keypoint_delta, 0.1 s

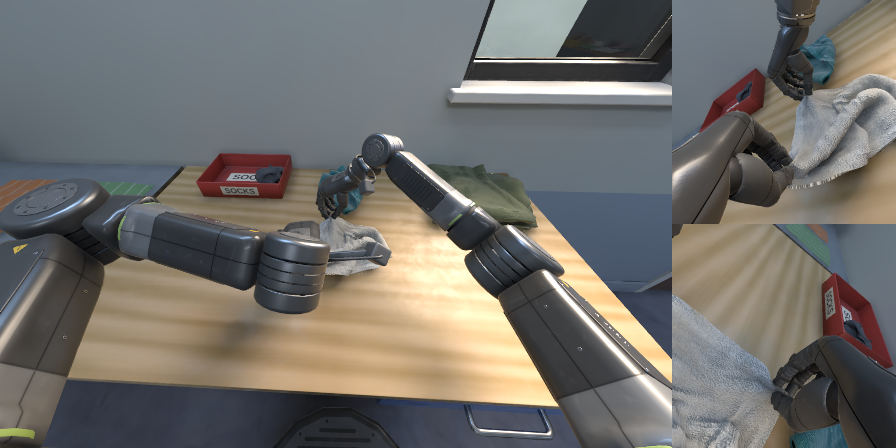R -11 421 452, -3 100 0, -98 -3 22, 1, tips 17 43 122, 22 59 126, 3 58 125, -12 52 122, -27 54 109. L -50 374 268, -2 99 17, 14 17 -97, 0, tips 15 -46 121, 17 -58 126, 3 -55 125, -12 -49 122, -28 -52 109. Base. Head 1 36. Camera 1269, 0 71 70, 100 0 0

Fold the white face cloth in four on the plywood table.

R509481498491499502501499503t502527486i497478491m501491496r500500500l500499500 L492489502501499502502499502t505476487i502521491m502509496r500500500 B500500500
